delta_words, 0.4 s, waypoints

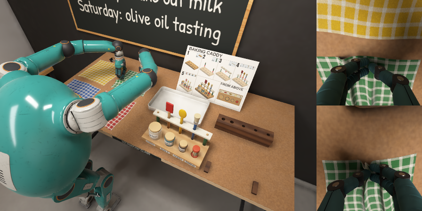R -85 813 999, 0 100 -1, -47 -1 -88, 0, tips 0 -6 141, 12 9 144, -12 8 144. L -262 811 1096, -1 100 -1, 47 1 88, 0, tips 0 7 145, 12 -8 146, -12 -7 146. Base. Camera 828, 0 71 70, 100 0 0

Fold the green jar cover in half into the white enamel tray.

R down 1t500519490i500483492m500484493 L down 3 tipaway 0 open 1t500496500i500505500m500505500 B500500500
